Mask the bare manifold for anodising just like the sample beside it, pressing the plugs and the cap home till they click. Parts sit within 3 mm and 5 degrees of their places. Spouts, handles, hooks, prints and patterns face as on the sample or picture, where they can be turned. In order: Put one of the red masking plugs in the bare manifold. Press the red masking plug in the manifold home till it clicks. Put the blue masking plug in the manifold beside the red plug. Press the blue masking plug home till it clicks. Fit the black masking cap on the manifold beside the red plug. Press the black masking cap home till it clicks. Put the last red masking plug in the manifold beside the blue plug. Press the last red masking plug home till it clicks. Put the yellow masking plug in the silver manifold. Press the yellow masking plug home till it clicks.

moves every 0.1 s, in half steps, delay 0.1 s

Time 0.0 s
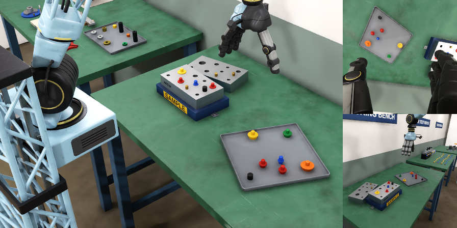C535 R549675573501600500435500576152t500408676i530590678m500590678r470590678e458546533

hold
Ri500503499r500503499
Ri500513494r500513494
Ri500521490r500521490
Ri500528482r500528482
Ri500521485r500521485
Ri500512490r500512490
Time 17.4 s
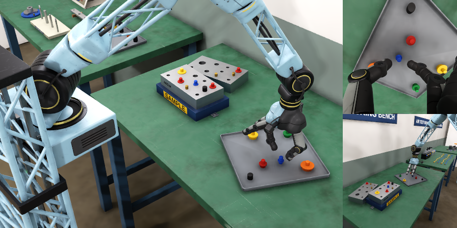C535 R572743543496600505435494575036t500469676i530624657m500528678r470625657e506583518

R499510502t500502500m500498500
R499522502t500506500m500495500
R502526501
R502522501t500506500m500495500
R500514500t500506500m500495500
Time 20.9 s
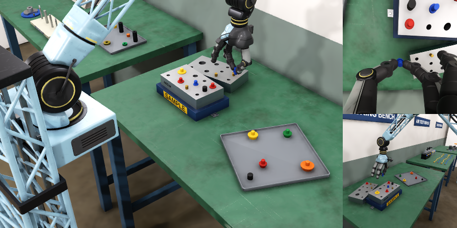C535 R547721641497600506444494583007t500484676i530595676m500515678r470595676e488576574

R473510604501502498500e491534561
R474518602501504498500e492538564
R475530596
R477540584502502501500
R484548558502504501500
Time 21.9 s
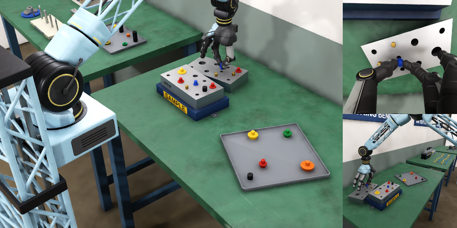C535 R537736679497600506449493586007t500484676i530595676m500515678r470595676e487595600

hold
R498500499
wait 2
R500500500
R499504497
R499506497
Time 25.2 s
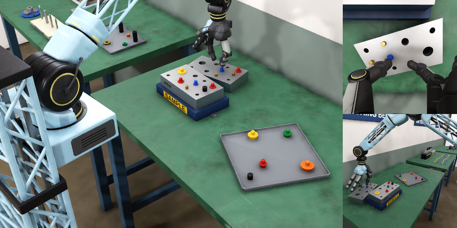C535 R533735685500600501448499586036t500469676i530624657m500529678r470624657e482597607

R501524498
R503526499i500501499r500501499
R500532500
R499538502
Rt500497502i500502498
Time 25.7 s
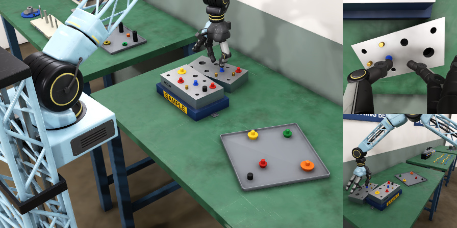C535 R533737685502600499449502586034t500471674i530623659m500529678r470625657e481599609

Rt500497503
Rt500496504
R499534502
R499528502t500493504i500503497m500503500
R502498496504500502500t500491504
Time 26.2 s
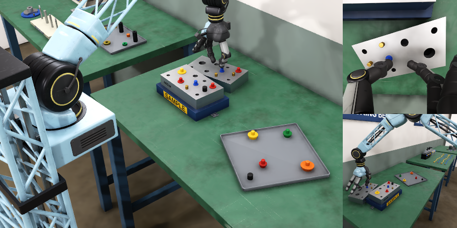C535 R533738685503600498449503586034t500471674i530623659m500529678r470625657e480600610

R501464487502500501500t500490504m500503500
R504440465502500501500t500491502
R505432443t500499499
R507448423t500503498
R506462409501500503500
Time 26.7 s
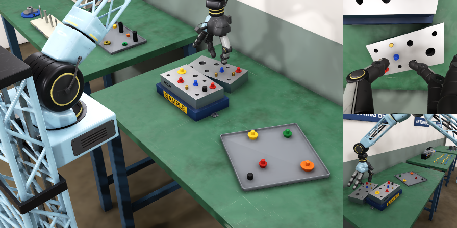C535 R533728679503600498449504586047t500462678i530622659m500532678r470625657e478590604

R508472399
R509480397
R509490397501500503500
R507496397
R508498395
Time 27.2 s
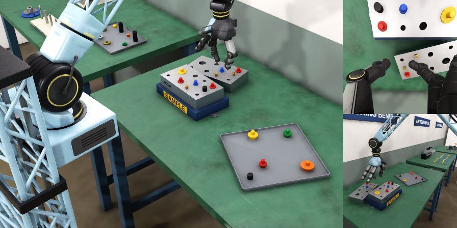C535 R535721652502600499449502586044t500465676i530622659m500532678r470625657e478575586

R507500397
R507504397
R509506397499500502500
R509508397502500501500
R509510397e503484451
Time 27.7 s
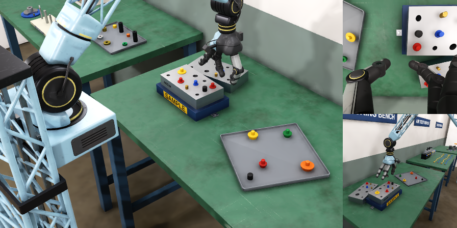C535 R537721627502600500449501586043t500465676i530622659m500532678r470625657e479567571

R507512397499500502500
R508514399499500502500
R509516397
R509516397
R508516399502500501500
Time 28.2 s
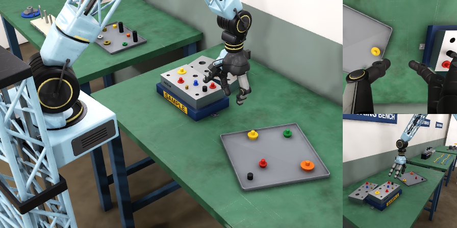C535 R540725596501600501449500586043t500465676i530622659m500532678r470625657e481563556

R508518399
R509520397
R507522397
R508524399499500502500
R508524399
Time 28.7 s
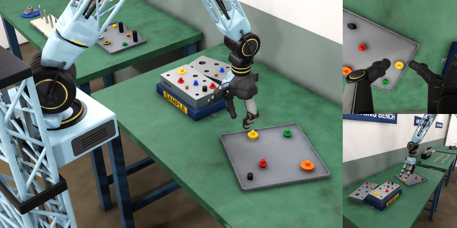C535 R542729571500600502449499586043t500465676i530622659m500532678r470625657e485563541

R508526399502500501500
R507528401
R508530405
R508532414
R506532431500500500500
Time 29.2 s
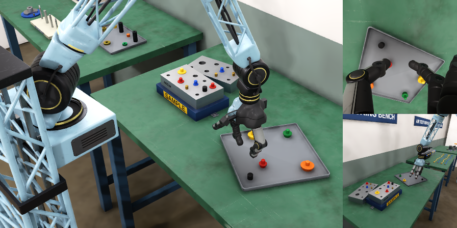C535 R544737541499600503449497586043t500465676i530622659m500532678r470625657e491567524

R504528445
R502524464
R502518481500500500500
R501510494
hold
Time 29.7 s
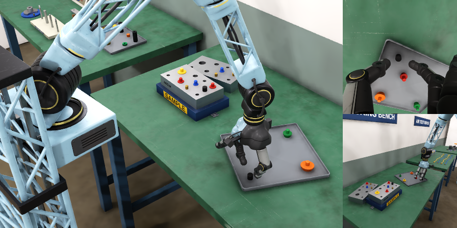C535 R545745528499600503448497586043t500465676i530622659m500532678r470625657e495572515

hold
hold
R500512500t500503500i500502498m500498500
R501522498t500506500m500495500
R500526500
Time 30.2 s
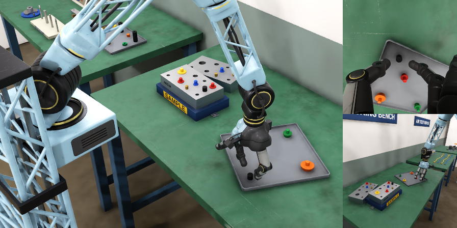C535 R545746527499600503448497586043t500465676i530622659m500532678r470625657e496573515

R500520500t500506500i500503497m500495500
R500514500t500506500m500495500
R500510500t500506500m500495500
Rt500506500m500495500
Rt500506500m500495500
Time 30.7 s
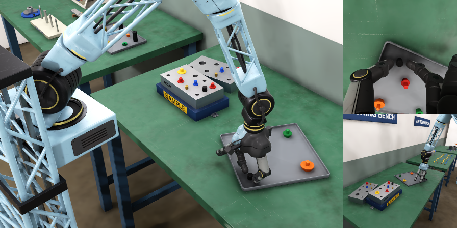C535 R545751527499600503449497586029t500473676i530621660m500525678r470625657e499576515

Rt500506500m500495500
Rt500506500m500495500
Rt500506500m500494500
Rt500506500m500498500
Rt500504498i500503497m500495498r500499501
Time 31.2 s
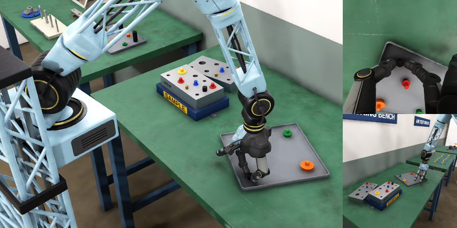C535 R545751527499600503448497586015t500480677i530621660m500518679r470625657e499576515

Rt500507497i500500499m500490496r500494505
R499500502t500509496i500496504m500485494r500493506
R501488509500502500500i500493505r500492506
R500474520i500493505m500485494r500492506
R501462539500504500500t500509496i500492505r500492506
R502458557500504500500i500492505r500492505e478472543
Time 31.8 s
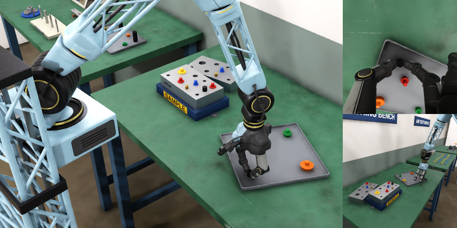C535 R545748529499600503449497586013t500482676i530613666m500517678r470616663e498574517

R502458577500506500500i500492505r500492505e478472556
R501460590499506502500t500509497i500492505r500492505e479476560
R501462594500506500500i500492504r500492505
R501464596500506500500r500492505
R502466598500506500500i500496502r500491504
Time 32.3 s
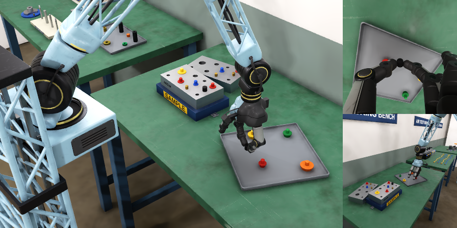C535 R546738548499600503453497588012t500482676i530603673m500517678r470606670e492568531

R502470598502506501500i500496502r500493503
R502474598502506501500
R502474598500506500500
R501476600500506500500
R503476601500506500500
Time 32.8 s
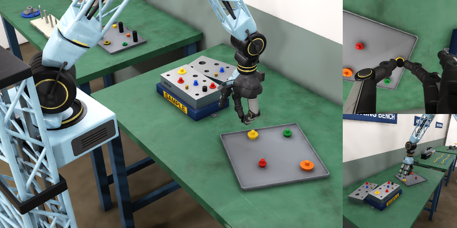C535 R546729577500600503459497591012t500482676i530596676m500517678r470596675e487565546

R502478598500508500500
R501480600502508501500
R501484600502506501500
R503486599500506500500
R503488601500506500500
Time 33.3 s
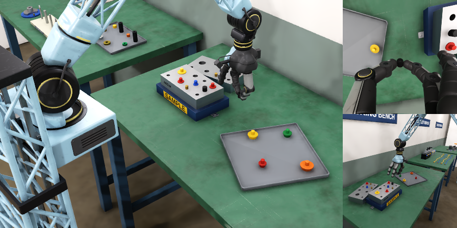C535 R546724605499600503465497594012t500482676i530596676m500517678r470596675e484567560

R502488603501506498500
R502490603501506498500
R502494603502506501500e496526561
R502500603502506501500e496530561
R502504603501506498500e499536558
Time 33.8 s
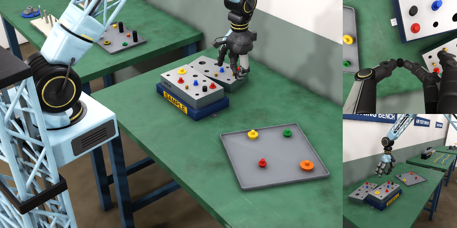C535 R547721633499600503471497596012t500482676i530596676m500517678r470596675e483572576

R503508601501506498500e502540557
R502516598500506500500
R502530592502506501500
R501540581503506499500
R502544557501506498500
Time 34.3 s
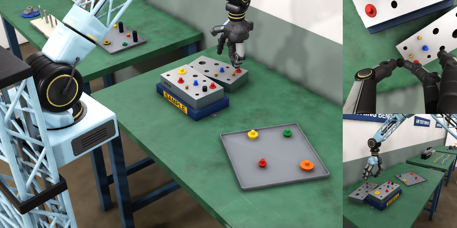C535 R548725660499600503477497597012t500482676i530596676m500517678r470596675e484585592

R500546535501506498500
R501538518
R500526504
R500512500
hold
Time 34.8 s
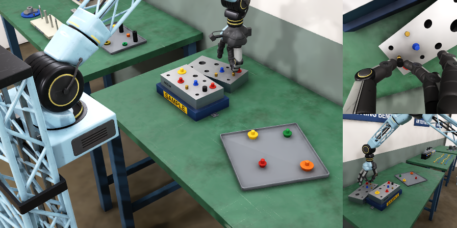C535 R548735669500600503481497598012t500482676i530596676m500517678r470596675e486594600

hold
R501500498500502500500
hold
R500500500
hold
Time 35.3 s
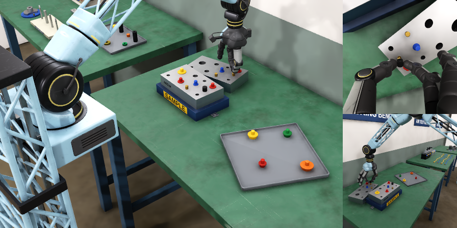C535 R548736669500600504481496598012t500482676i530596676m500517678r470596675e486595600

R501500498499500502500
R503502499496500505500
R503506499
R501508498
R501508498
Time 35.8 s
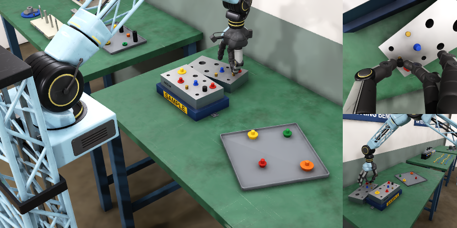C535 R548737669498600502482498598012t500482676i530596676m500517678r470596675e487596601

R500508500
R500510500
R500510500
R500510500
R500508500
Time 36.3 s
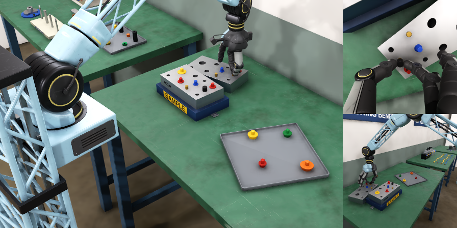C535 R548739669498600502482498598012t500482676i530596676m500517678r470596675e488598601

hold
hold
hold
hold
R500500500502500501500t500504498m500492497
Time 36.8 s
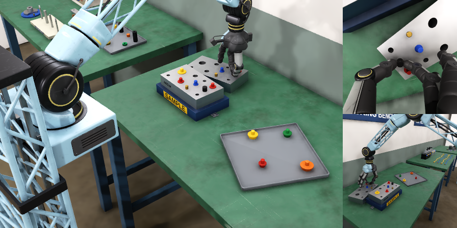C535 R548740669498600502482498598012t500482676i530596676m500517678r470596675e488598601

Rt500501500m500499500
R501500498502500501500t500499500m500501500
hold
Rt500499500m500501500
Rt500499500
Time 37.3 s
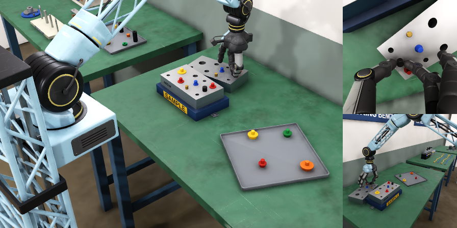C535 R548740669497600503482497598016t500480676i530596676m500519679r470596675e489598600

Rt500494499i500502499m500505499r500502499
R500498500t500490499i500515492m500508499r500514493
R498490504498500499500t500490500i500522487m500509500r500520489
R498482510497500497500t500493500i500522486m500506500r500517490
R495476522497500497500i500512491r500516489
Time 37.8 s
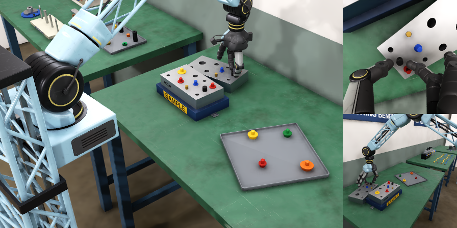C535 R548739669498600502481497598032t500472676i530612668m500527678r470610668e488598601

R493476532497500497500i500507494r500511491
R491484537i500506495r500508493
R490496533499500497500r500503497
R497508518r500505496
R498518504i500501499r500505496
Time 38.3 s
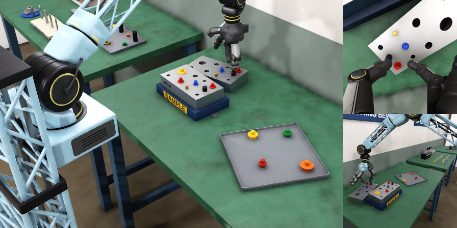C535 R546735677501600501481500598036t500469676i530624658m500529678r470620661e484598605

R501524498r500505496
R501524498
R500532500
R500538500
Rt500497502
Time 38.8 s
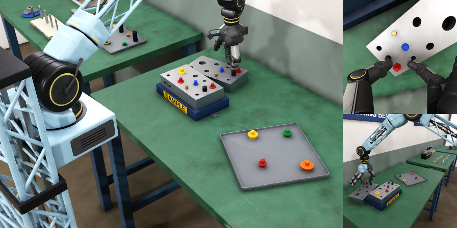C535 R546737677501600499482501598034t500471674i530624657m500529678r470625657e484600607

Rt500497503
R499534502
Rt500496504
R499530497t500496504
R501502487504500502500t500495504
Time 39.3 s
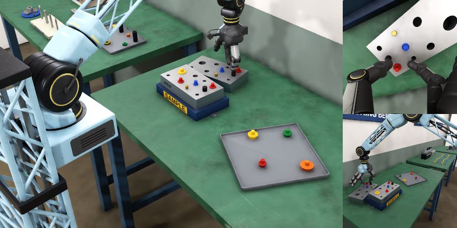C535 R546737677502600498482502598034t500471674i530624657m500529678r470625657e484601608

R503474468502498501500t500495504
R505462441t500494503
R507460418504498500500t500499500
R508474404504496502500t500502498
R510482395
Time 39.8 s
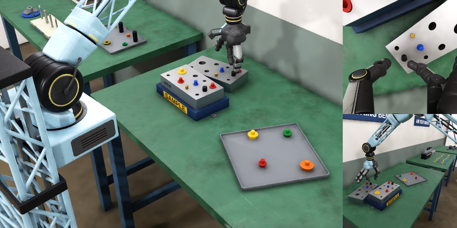C535 R548731663502600499480501598039t500467678i530624657m500529678r470625657e483591600

R508486390502496501500
R508490390502496501500t500501499
R507494392501496503500
R509496391501496503500
R509498391
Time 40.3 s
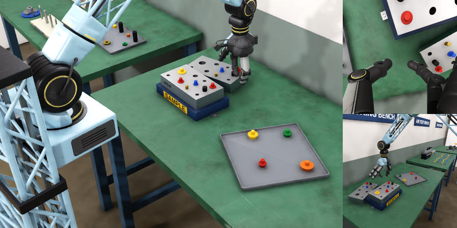C535 R550728634501600501476499597036t500469676i530624657m500529678r470625657e485578582

R508500390502496501500
R507502392
R509502391501496503500e507480442
R509504391501496503500e509484443
R509506391500496500500e510486437
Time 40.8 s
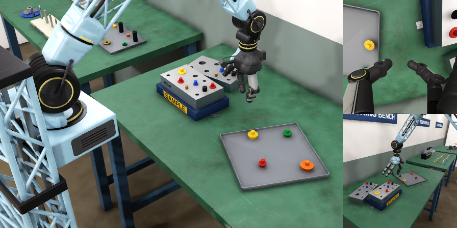C535 R552728604500600503473497596036t500469676i530624657m500529678r470625657e488571564

R509506391500496500500e510490435
R509508391502496501500e513494434
R509512391
R509514391502496501500
R509516393502496501500
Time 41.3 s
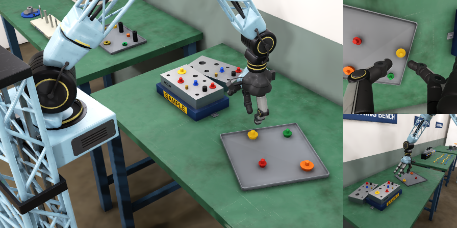C535 R555731574500600504469496595036t500469676i530624657m500529678r470625657e491568546

R509520393501496503500
R508524399
R509528408502496501500
R505530426
R505532443500498500500
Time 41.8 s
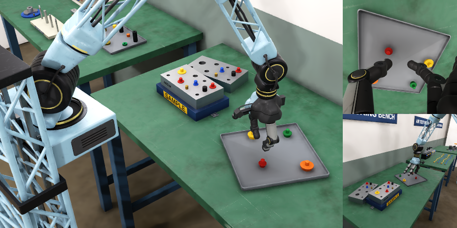C535 R557737547498600506466494594036t500469676i530624657m500529678r470625657e495571527

R501530466500498500500
R502524486
R501512494
hold
hold
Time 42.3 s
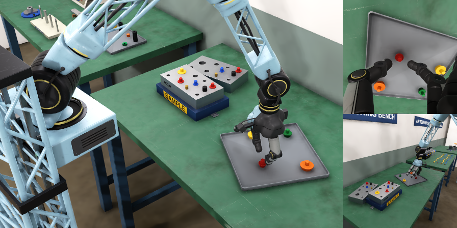C535 R557743541498600506465493593036t500469676i530624657m500529678r470625657e499575521

hold
R499510502t500502500m500499500
R498522504t500505500m500495500
R499526502
R500520500t500505500
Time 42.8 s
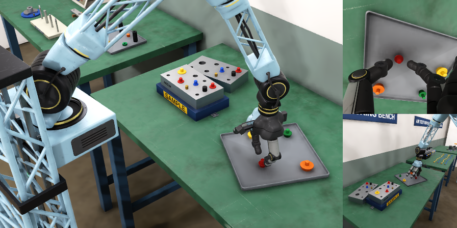C535 R557746541498600506465493593032t500472676i530624657m500527678r470625657e501577522

R500514500t500505500m500495500
R500510500t500505500m500495500
Rt500505500
Rt500505500m500495500
Rt500505500m500495500
